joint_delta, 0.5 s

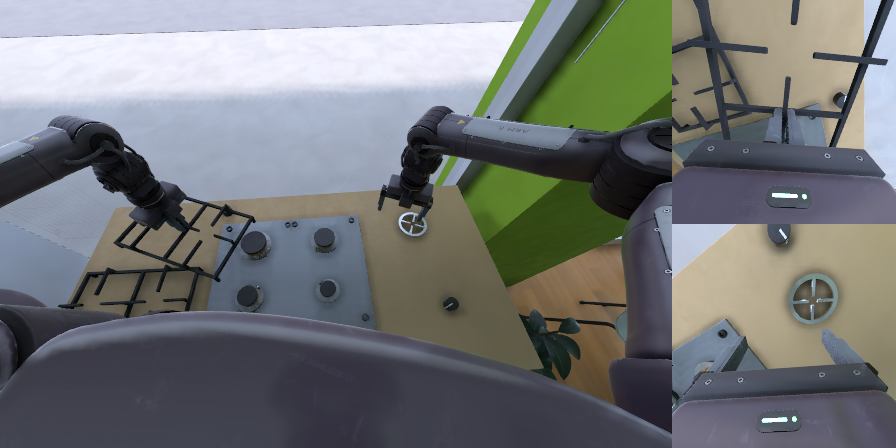R joints 94 20 -115 76 -68 9 -23, 547 -106 964, 0 1 -100, -16 -99 -1, 108. L joints 98 89 -110 100 -78 -3 3, 377 493 986, 0 1 -100, 99 -14 0, 6. Torso joints 837. Base. Head 10 58. Camera 125 16 1533, 52 9 -85, 17 -98 0

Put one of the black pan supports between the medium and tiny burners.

R496539477450513520423500 L466424526657498470515494 B500500500 E500500
